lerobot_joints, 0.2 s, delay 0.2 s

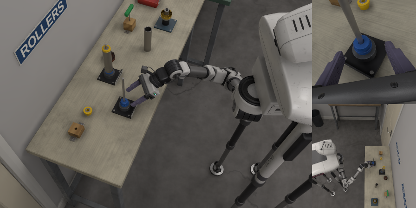R joints 100 54 -77 135 -118 68 8, 690 -145 68, 79 23 -57, 28 -96 -1, 72. Torso joints 588. Base. Camera 653 649 1224, -5 -55 -84, -100 3 4
{"j1.pos": 100.4, "j2.pos": 53.7, "j3.pos": -77.5, "j4.pos": 135.3, "j5.pos": -117.6, "j6.pos": 68.4, "j7.pos": 8.2, "grip.pos": 65, "t1.pos": 587.9, "forward.pos": 0.0, "left.pos": 0.0, "turn_left.pos": 0.0}

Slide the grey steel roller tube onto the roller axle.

{"j1.pos": 111.7, "j2.pos": 54.4, "j3.pos": -72.9, "j4.pos": 139.0, "j5.pos": -113.1, "j6.pos": 71.6, "j7.pos": 9.2, "grip.pos": 65, "t1.pos": 587.9, "forward.pos": 0.0, "left.pos": -0.2, "turn_left.pos": 0.0}
